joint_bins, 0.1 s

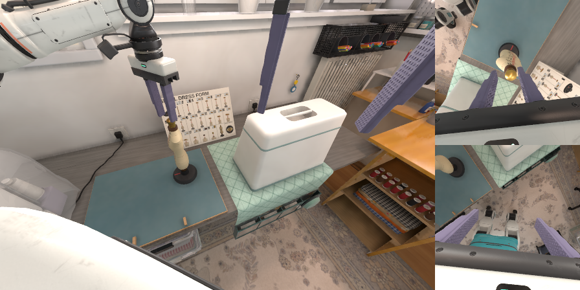R joints 140 15 -101 84 -42 98 -112, 371 -36 516, 0 0 -100, 0 -100 0, 128. L joints 116 56 -100 93 105 -101 -156, 468 323 371, 1 0 -100, 23 97 0, 46. Torso joints 390. Base. Camera 147 28 632, 67 25 -70, 35 -94 0

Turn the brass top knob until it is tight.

128 128 128 127 128 129 127 255 138 136 126 147 135 126 157 91 127 128 128 128
